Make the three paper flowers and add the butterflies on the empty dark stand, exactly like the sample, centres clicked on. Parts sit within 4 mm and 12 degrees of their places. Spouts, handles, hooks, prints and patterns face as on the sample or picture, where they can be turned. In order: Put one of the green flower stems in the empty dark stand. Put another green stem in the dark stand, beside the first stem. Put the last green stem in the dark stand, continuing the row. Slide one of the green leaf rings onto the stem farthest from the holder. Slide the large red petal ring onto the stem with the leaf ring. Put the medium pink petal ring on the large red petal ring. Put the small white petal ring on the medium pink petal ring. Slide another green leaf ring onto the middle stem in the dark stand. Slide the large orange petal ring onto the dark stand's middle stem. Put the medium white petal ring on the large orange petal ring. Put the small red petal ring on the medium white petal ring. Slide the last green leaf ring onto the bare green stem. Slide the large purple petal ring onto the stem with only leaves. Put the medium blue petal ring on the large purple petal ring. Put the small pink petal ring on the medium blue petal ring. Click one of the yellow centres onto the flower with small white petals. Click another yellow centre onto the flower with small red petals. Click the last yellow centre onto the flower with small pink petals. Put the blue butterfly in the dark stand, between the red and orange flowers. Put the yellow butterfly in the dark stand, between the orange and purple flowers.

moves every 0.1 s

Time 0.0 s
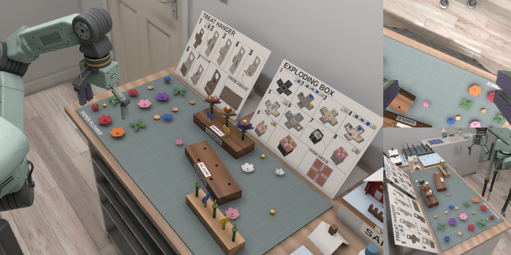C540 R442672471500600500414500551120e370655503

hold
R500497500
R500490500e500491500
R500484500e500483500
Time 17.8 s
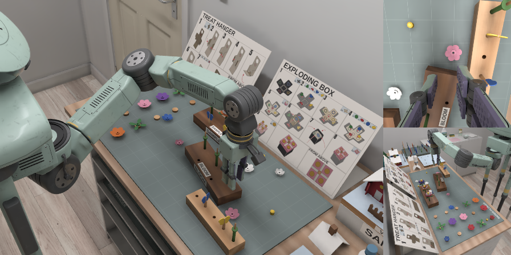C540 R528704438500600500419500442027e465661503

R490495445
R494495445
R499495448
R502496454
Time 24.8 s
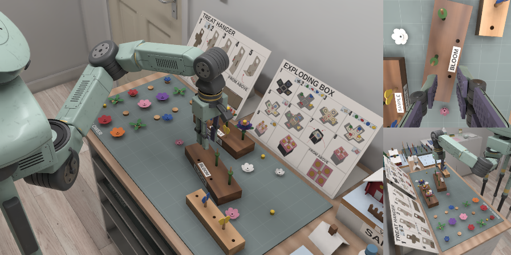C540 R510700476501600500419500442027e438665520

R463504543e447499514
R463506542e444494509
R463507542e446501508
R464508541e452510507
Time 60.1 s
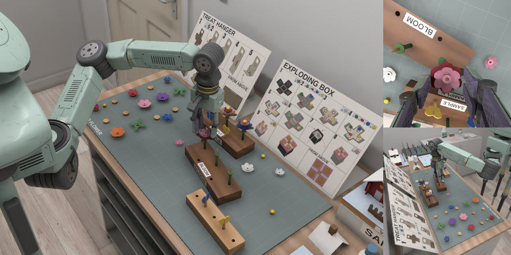C540 R511707493500600500418500558046e428667524

hold
hold
hold
hold
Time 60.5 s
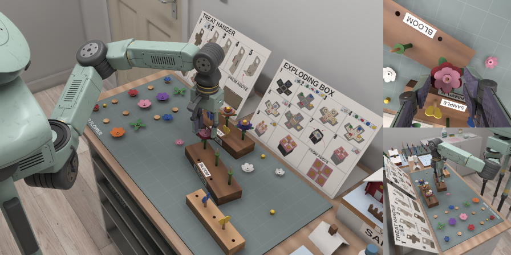C540 R511707493500600500418500558046e428667524

hold
hold
hold
hold
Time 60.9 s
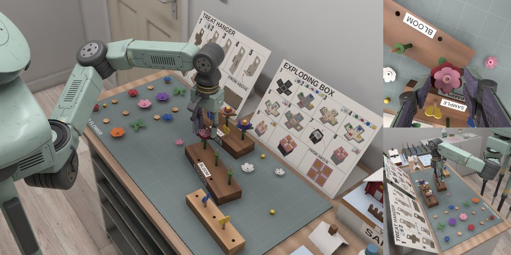C540 R511707493500600500418500558046e428667524

hold
hold
hold
hold
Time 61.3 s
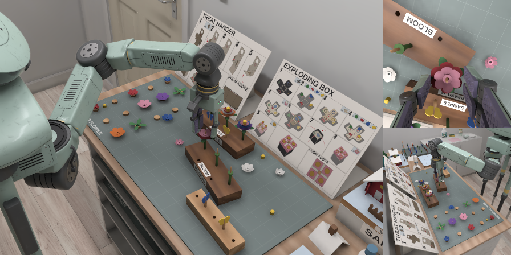C540 R511707493500600500418500558046e428667524

hold
hold
hold
hold
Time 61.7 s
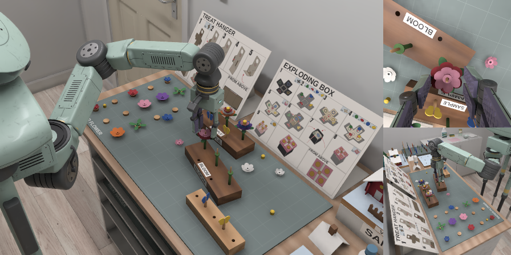C540 R511707493500600500418500558046e428667524

hold
hold
hold
hold
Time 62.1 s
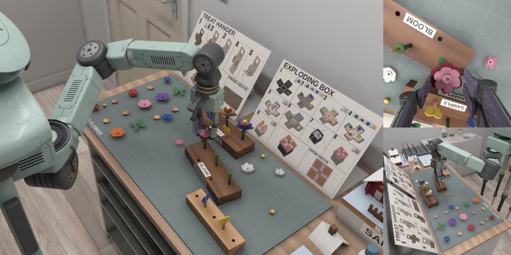C540 R511707493500600500418500558046e428667524

hold
hold
hold
hold
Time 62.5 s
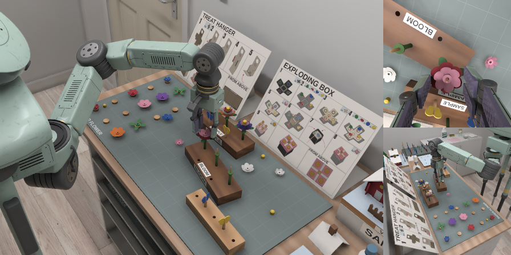C540 R511707493500600500418500558046e428667524

hold
hold
hold
hold
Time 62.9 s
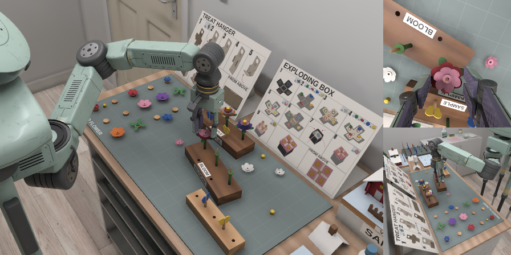C540 R511707493500600500418500558046e428667524

hold
hold
hold
hold
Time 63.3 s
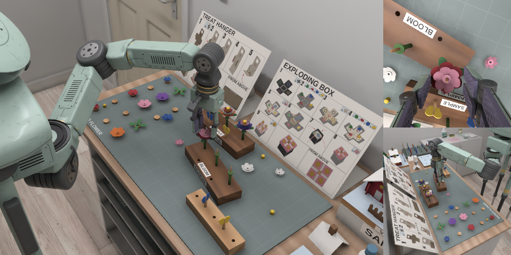C540 R511707493500600500418500558046e428667524

hold
hold
hold
hold
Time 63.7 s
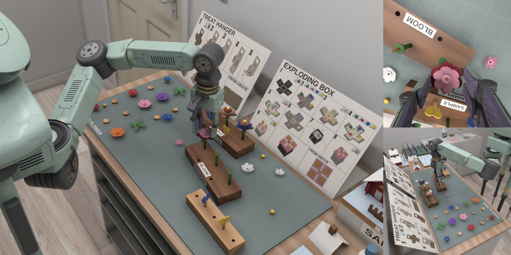C540 R511707493500600500418500558046e428667524

hold
hold
R502492499500498500500
R505485498500496500500
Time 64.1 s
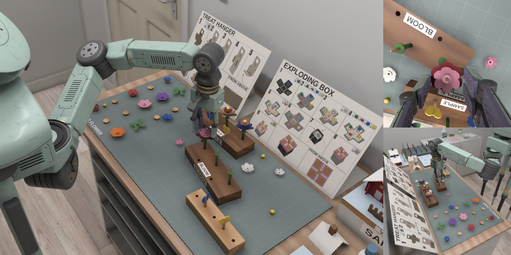C540 R511706493500600500418500557046e428666523

R515486495500491500500
R526493491500486500500
R533501489500483500500
R535506488500482500492
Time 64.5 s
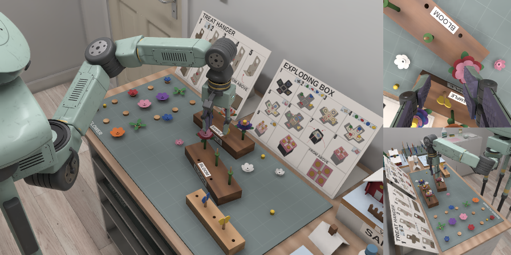C540 R520703490500600500409500542046e437662519

R535509488500482500500
R534510489500482499500
R534511489501482499500
R534512489501482499500
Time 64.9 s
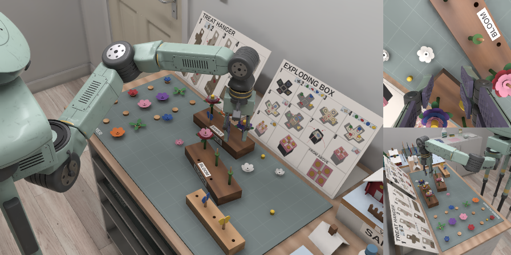C540 R534707485499600500401499517038e450662513

R535513489500482499500
R534514489500482499500
R534514489500482499500
R534514489500482499500
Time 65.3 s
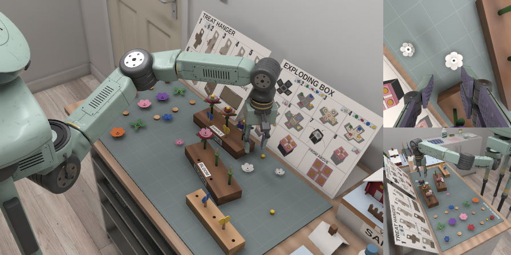C540 R549712481500600500400500490038e463664505

R532516490500483500500
R532517490500482500500
R530519490501482499500
R527520491501484499500
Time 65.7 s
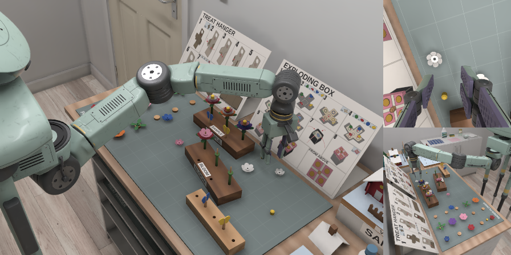C540 R562719476499600500406499465038e475669496

R519519494500487499500
R511515497500491499500
R505509499500495499500
hold
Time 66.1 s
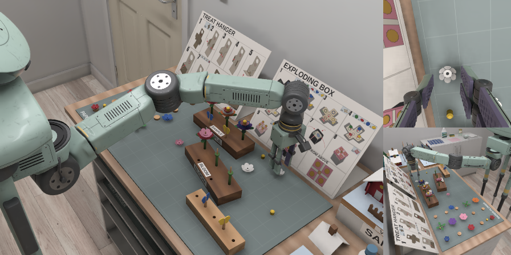C540 R568725475500600500412500452038e480672492

hold
hold
R499505500
R498511500
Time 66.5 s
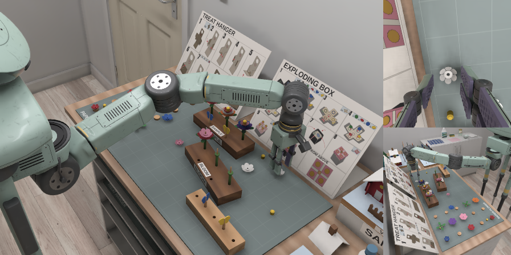C540 R568726474500600500412500452038e480673492

R499513500
R500510500500501500487
R500505499
R500503500500500500500
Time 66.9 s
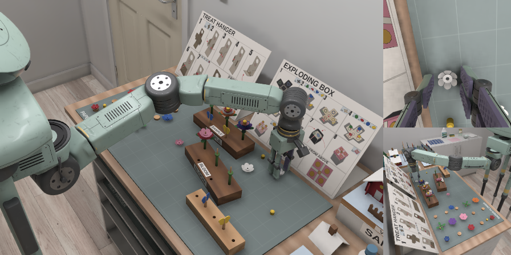C540 R568730474500600500412500452035e479674493

R500501500
hold
hold
R500500500
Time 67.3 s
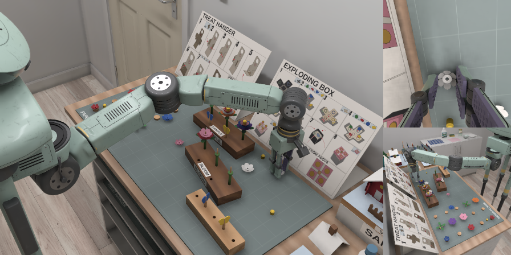C540 R568730474500600500412500452025e479674493

R498492501
R493482502
R482473506500501500500
R470469510
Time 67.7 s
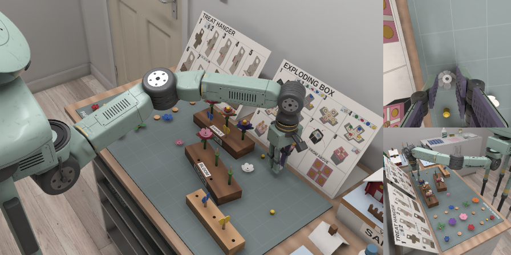C540 R565724475500600500412500453025e476671495

R461470514500502500500
R458473514
R455475515500502501500
R454477515
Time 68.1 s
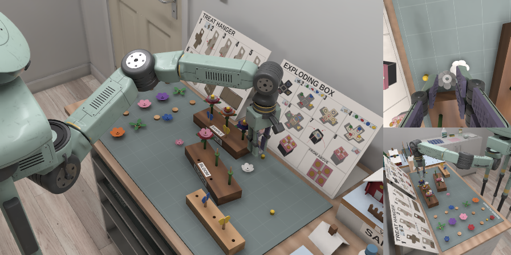C540 R548712481501600500411501455025e461663507

R453478515500502501500
R454479515
R453480515499502501500e459497520
R454482516e461503519
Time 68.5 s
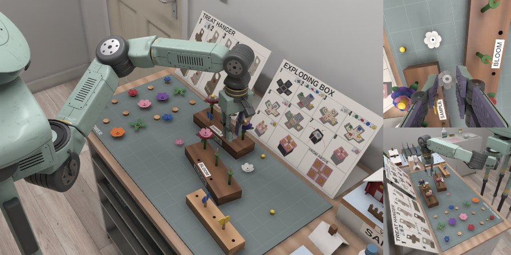C540 R528703487501600501410501457025e443658515

R457487515499501501500e462502516
R461492513500501501500e464500512
R471500509
R483506506500501501500
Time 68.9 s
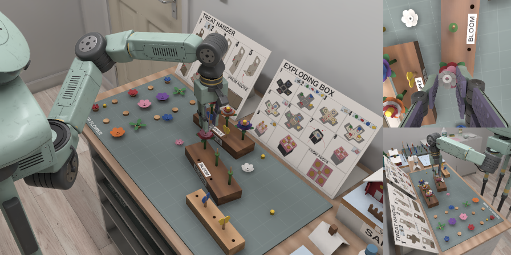C540 R512700492501600501409501458025e428659521

hold
R498502501
hold
R500500500
hold
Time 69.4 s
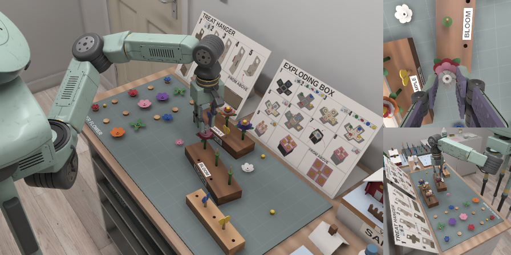C540 R510701493500600500409500459025e427660521

R500503500
R500506500
R500510500
R500511500500500500513
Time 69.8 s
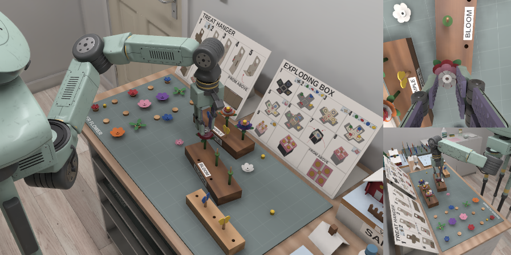C540 R510704493500600500409500459025e427661522

R500509500
hold
R500501500
hold
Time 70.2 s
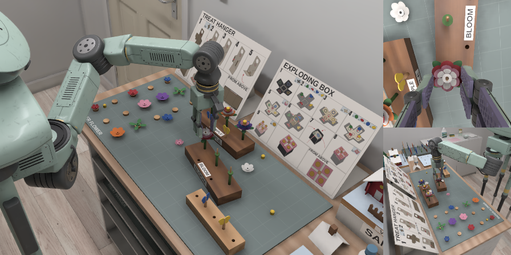C540 R510706493500600500409500459038e427662522

hold
hold
hold
hold
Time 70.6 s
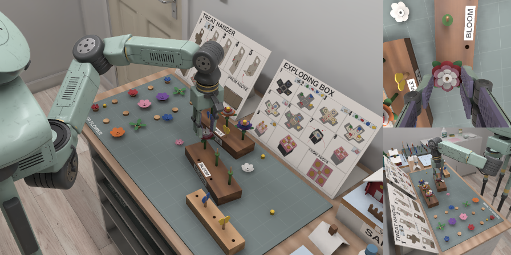C540 R510706493500600500409500459038e427662522

hold
R499492502500501500500
R498486507500502500500
R495487522500504500500
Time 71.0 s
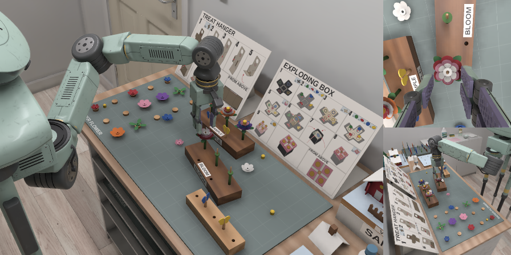C540 R510702495500600500408500461038e426661522

R491494537500506500500
R488501548499508500500
R487505552500509500487
R487509554500509500500
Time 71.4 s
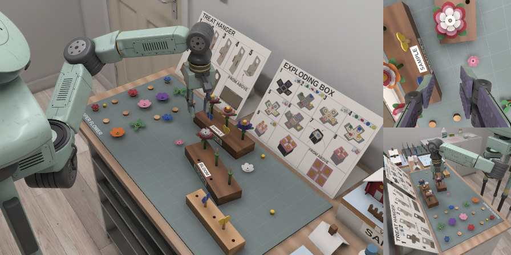C540 R505703515500600500404500472033e419665525

R487511553501509500500
R487512554501509500500
R487513553501509500500e488503502
R487514554500509501500e488497499
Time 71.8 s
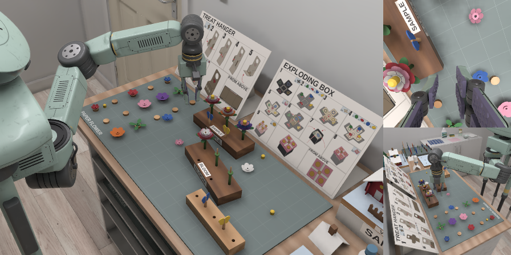C540 R499708537500600499401500485025e413669527

R487513553501509500500
R487514552501509500500
R487516553501509500500
R488517553501510500500
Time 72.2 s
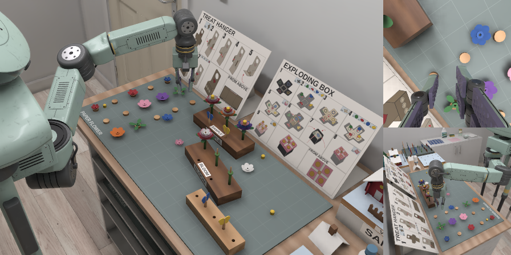C540 R493714559500600499400500498025e411672527

R488518551501510500500
R489520548501509500500
R491520542501507500500
R494519529501506500500
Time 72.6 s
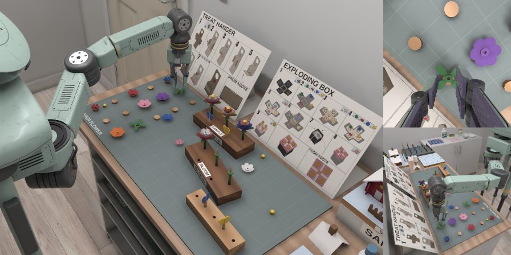C540 R488722578499600499400499510025e415677528

R497514515501504499500
R500508506
hold
hold
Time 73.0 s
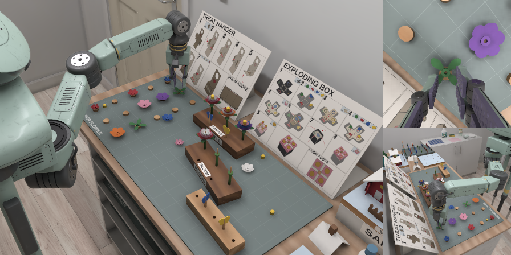C540 R488725581500600500401500512025e416679529

hold
R501502497
R502505496
R502508497
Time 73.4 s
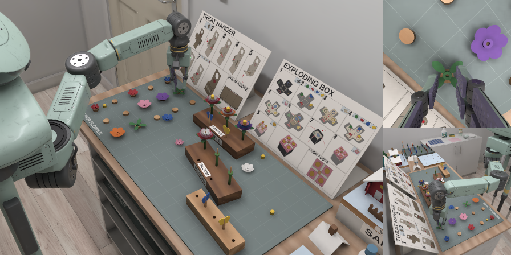C540 R489726580500600500401500512025e415679529

R501509499
R500509500
R500507500500500500485
R500505500
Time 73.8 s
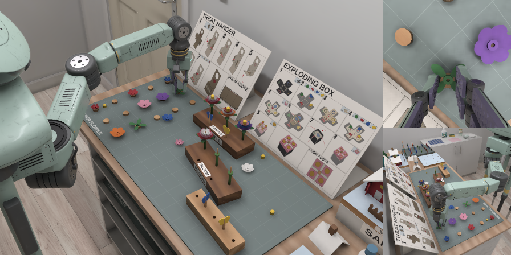C540 R489730580500600500401500512022e415681529

R500503500
hold
hold
hold
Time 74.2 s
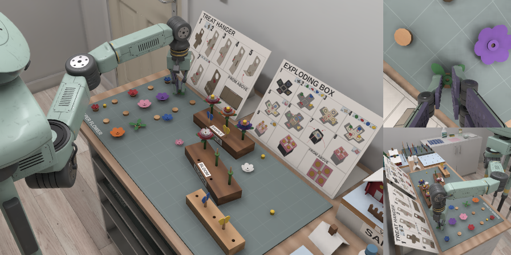C540 R489730580500600500401500512012e415681529

R501500499500500501497
R501492498500499501500
R502481494500498500500
R505470482500496499500
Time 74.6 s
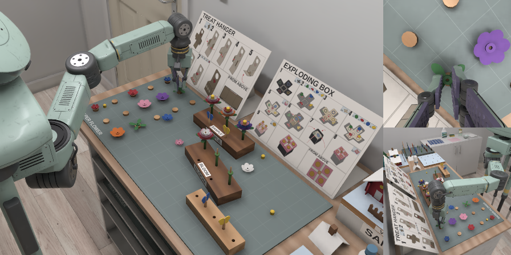C540 R489725578500600500401500510012e415679529

R509467468500494500500
R512469458500493500500
R513473453500492500500
R513478450500492500500
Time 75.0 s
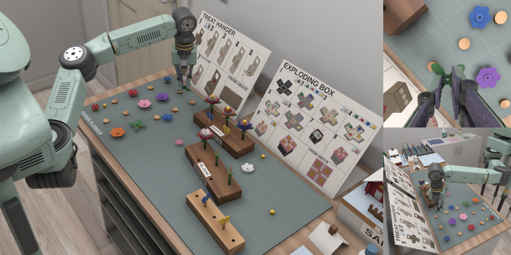C540 R494713560500600501400500500012e412672527

R515481449499493500500
R515483448499493500500
R515484449499493500500
R514486448499493501500
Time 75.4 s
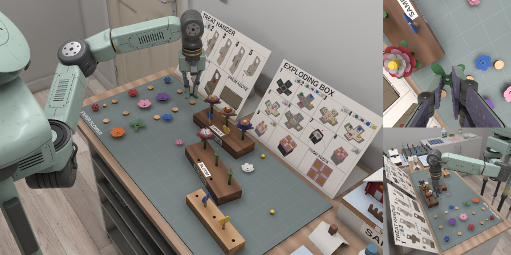C540 R500706539500600501401500490012e413667526

R515487448499493501500
R515488447499493500500
R515487446499493500500
R515488447499493500500
